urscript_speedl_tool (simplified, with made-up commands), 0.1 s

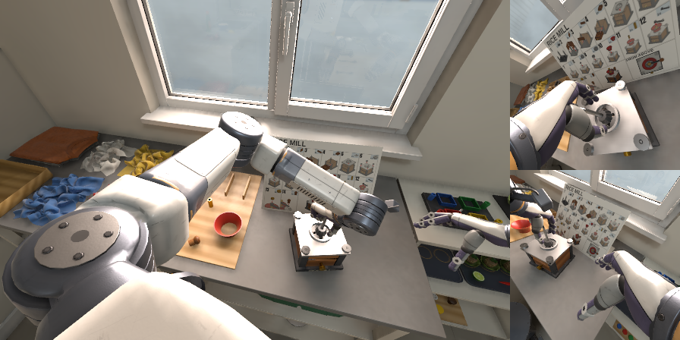R 469 531 278, -43 90 -8, -17 0 99, 96, tips 15 -12 123, 21 106 124, 4 106 125, -13 107 122, -28 104 102. L 216 588 375, -4 100 -2, 25 -1 -97, 53, tips 15 -13 125, 23 -81 126, 6 -82 125, -10 -41 58, -21 -40 53. Base. Camera 753, 0 69 72, 100 0 0

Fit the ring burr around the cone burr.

right: speedl(in_tool([0.000, 0.000, 0.000, 0.00, 0.00, 0.00]), a=5)
right: rq_move(0)
right: set_thumb([0.000, 0.000, 0.000])
right: set_index([0.000, 0.000, 0.000])
right: set_middle([0.000, 0.000, 0.000])
right: set_ring([0.000, 0.000, 0.000])
right: set_little([0.000, 0.000, 0.000])
left: speedl(in_tool([-0.037, -0.044, -0.195, 0.00, 0.00, 0.00]), a=5)
left: rq_move(41)
left: set_thumb([0.000, 0.000, 0.000])
left: set_index([0.000, 0.000, 0.000])
left: set_middle([0.000, 0.000, 0.000])
left: set_ring([0.000, 0.000, 0.000])
left: set_little([0.000, 0.000, 0.000])
set_base([0.000, 0.000, 0.00])
